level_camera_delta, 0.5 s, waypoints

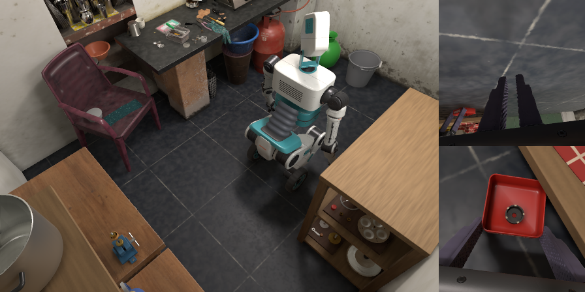R 828 2005 1233, 48 87 6, 13 0 -99, 90. L 504 1938 1743, 68 67 -30, 41 0 91, 14. Base. Camera 2040, -4 79 62, 100 5 0

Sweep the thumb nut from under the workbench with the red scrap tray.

R491500467500531500497 L500500500 B500500500
